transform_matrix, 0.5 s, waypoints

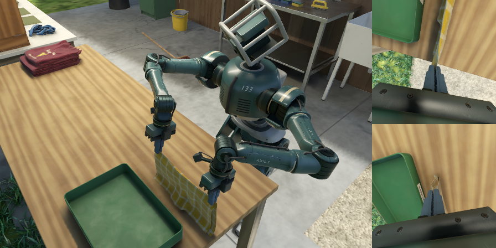R 521 -20 157, 18 -2 -98, -98 0 -18, 2. L 518 286 154, 17 1 -98, -98 -1 -17, 2. Base. Camera 947 667 926, -50 -60 -62, -77 63 0
right matrix: -0.002 -0.983 0.182 0.521 -1.000 0.000 -0.016 -0.020 0.016 -0.182 -0.983 0.157; gripper: 0.002
left matrix: 0.008 -0.985 0.173 0.518 -1.000 -0.007 0.008 0.286 -0.007 -0.173 -0.985 0.154; gripper: 0.002
base: 0.000 0.000 0.000

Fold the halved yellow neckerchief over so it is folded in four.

right matrix: -0.002 -0.941 0.339 0.479 -1.000 -0.001 -0.008 -0.020 0.008 -0.339 -0.941 0.116; gripper: 0.000
left matrix: 0.002 -0.945 0.326 0.476 -1.000 0.001 0.007 0.285 -0.007 -0.326 -0.945 0.112; gripper: 0.003
